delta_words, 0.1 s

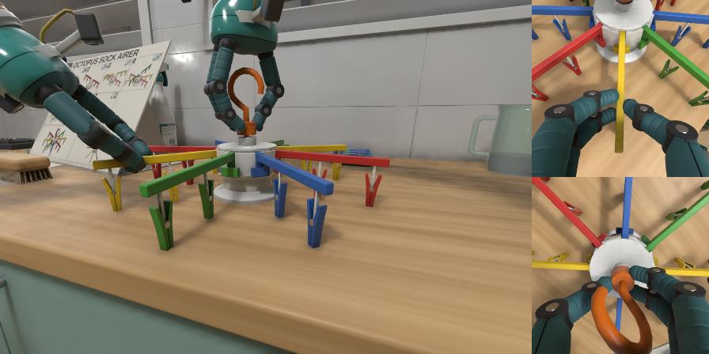R -26 6 347, 0 100 0, -86 0 -51, 15, tips 0 -16 145, 12 17 146, -12 15 146. L -158 47 284, 60 75 27, 41 0 -91, 3, tips 0 10 145, 12 -10 146, -12 -9 147. Base. Head 0 14. Camera 1002, 0 25 97, 100 0 0

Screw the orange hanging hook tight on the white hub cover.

R left 1 down 1 near 1 cw 30 tipleft 1 close 15t500520490i500484494m500486495 L right 0 close 3t500489495i500507497m500510496 B500500500
